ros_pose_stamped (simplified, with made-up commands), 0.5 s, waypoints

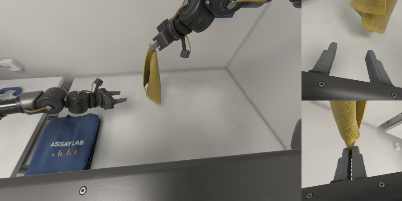R 578 -58 1197, 50 50 -71, -74 67 -5, 4. L 501 124 970, 50 -67 -55, -80 -61 1, 52. Base. Head -5 55. Camera 122 -6 1453, 57 -5 -82, -9 -100 0
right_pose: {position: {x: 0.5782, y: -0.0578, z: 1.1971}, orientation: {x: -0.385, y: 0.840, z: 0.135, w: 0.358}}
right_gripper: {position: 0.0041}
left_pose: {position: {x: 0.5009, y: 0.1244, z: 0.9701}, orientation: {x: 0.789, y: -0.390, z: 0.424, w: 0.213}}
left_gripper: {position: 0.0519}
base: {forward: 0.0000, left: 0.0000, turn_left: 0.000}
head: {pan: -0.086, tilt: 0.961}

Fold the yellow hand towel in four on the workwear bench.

right_pose: {position: {x: 0.5989, y: -0.0348, z: 1.1984}, orientation: {x: -0.305, y: 0.871, z: 0.100, w: 0.371}}
right_gripper: {position: 0.0000}
left_pose: {position: {x: 0.5088, y: 0.1140, z: 0.9789}, orientation: {x: 0.821, y: -0.329, z: 0.432, w: 0.174}}
left_gripper: {position: 0.0489}
base: {forward: 0.0002, left: 0.0000, turn_left: 0.000}
head: {pan: -0.084, tilt: 0.960}
